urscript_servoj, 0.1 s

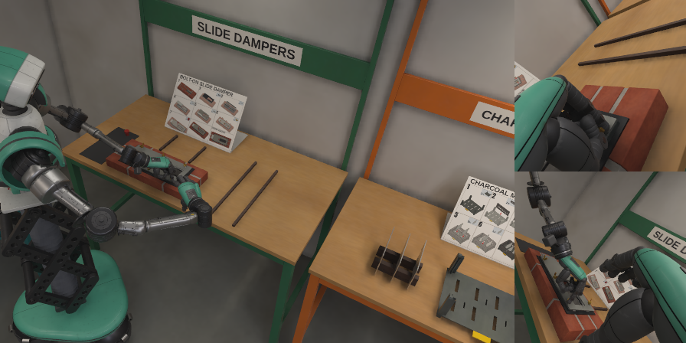R joints 48 54 -42 58 -39 95 85, 476 -301 238, -1 65 -76, 0 76 65, 96, tips 15 -8 124, 21 102 125, 4 103 125, -13 103 121, -27 98 105. L joints 40 24 -72 95 -7 -57 75, 519 -24 73, 31 -14 -94, -94 12 -33, 0, tips 21 -44 80, 16 -54 126, 6 -44 74, -10 -40 66, -22 -39 60. Torso joints 348. Base. Camera 120 -1430 1397, 39 64 -66, 89 -46 8
servoj([0.8407, 0.9444, -0.7284, 1.0064, -0.6763, 1.6642, 1.4786]) # right
rq_move(1) # right
set_thumb([0.015, -0.008, 0.124]) # right
set_index([0.021, 0.102, 0.125]) # right
set_middle([0.004, 0.103, 0.125]) # right
set_ring([-0.013, 0.103, 0.121]) # right
set_little([-0.027, 0.098, 0.105]) # right
servoj([0.7035, 0.4213, -1.2481, 1.6524, -0.1249, -0.9882, 1.3025]) # left
rq_move(255) # left
set_thumb([0.021, -0.044, 0.080]) # left
set_index([0.016, -0.054, 0.126]) # left
set_middle([0.006, -0.044, 0.074]) # left
set_ring([-0.010, -0.040, 0.066]) # left
set_little([-0.022, -0.039, 0.060]) # left
set_torso([0.348])
set_base([0.000, 0.000, 0.0000])

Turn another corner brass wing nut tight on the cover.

servoj([0.8406, 0.9444, -0.7286, 1.0100, -0.6767, 1.6612, 1.4805]) # right
rq_move(0) # right
set_middle([0.004, 0.104, 0.125]) # right
set_ring([-0.012, 0.104, 0.122]) # right
set_little([-0.028, 0.102, 0.103]) # right
servoj([0.6913, 0.4636, -1.2407, 1.6858, -0.1178, -0.9775, 1.3001]) # left
set_thumb([0.021, -0.045, 0.080]) # left
set_index([0.017, -0.045, 0.124]) # left
set_ring([-0.010, -0.040, 0.067]) # left
set_base([0.000, 0.000, -0.0004])
